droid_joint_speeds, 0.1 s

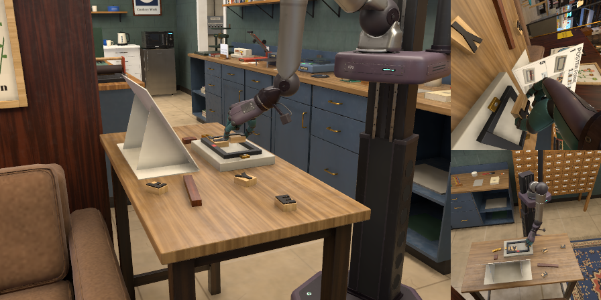R joints 19 61 -6 118 42 -47 -48, 396 -285 99, -28 -54 -79, 89 -46 0, 31, tips 15 14 125, 15 77 126, 6 44 72, -10 41 64, -21 39 58. Torso joints 899. Base. Camera 1379 609 450, -69 -66 -29, -69 72 -1

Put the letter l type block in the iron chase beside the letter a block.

[0.44, 0.10, -0.15, -0.04, -0.75, -0.06, 0.24, 0.71, 0.000, 0.000, 0.000, 0.000, 0.000, 0.000, 0.000, 0.000, 0.000, 0.000, 0.000, 0.000, 0.000, 0.000, 0.000, 0.000, 0.000, 0.000, 0.00]
